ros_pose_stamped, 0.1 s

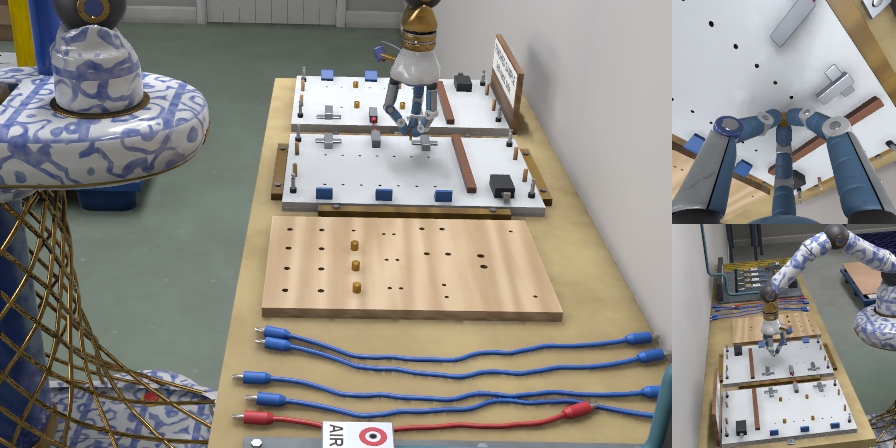R 587 110 79, -1 -1 -100, 97 23 -2, 6, tips 0 -11 146, 10 5 146, -9 5 146. Base. Camera 427 -1410 681, 2 88 -47, 100 -1 2
pose: {position: {x: 0.5867, y: 0.1104, z: 0.0792}, orientation: {x: -0.619, y: -0.785, z: 0.007, w: 0.004}}
gripper: {position: 0.0059}
thumb: {thumb_x: 0.0000, thumb_y: -0.0112, thumb_z: 0.1458}
index: {index_x: 0.0099, index_y: 0.0053, index_z: 0.1459}
middle: {middle_x: -0.0091, middle_y: 0.0052, middle_z: 0.1459}
base: {forward: 0.0000, left: 0.0000, turn_left: 0.000}

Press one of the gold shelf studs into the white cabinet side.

pose: {position: {x: 0.5905, y: 0.1200, z: 0.0641}, orientation: {x: -0.611, y: -0.792, z: 0.003, w: 0.000}}
gripper: {position: 0.0000}
thumb: {thumb_x: 0.0000, thumb_y: 0.0015, thumb_z: 0.1390}
index: {index_x: -0.0070, index_y: -0.0038, index_z: 0.1350}
middle: {middle_x: 0.0069, middle_y: -0.0039, middle_z: 0.1359}
base: {forward: 0.0002, left: 0.0000, turn_left: 0.000}
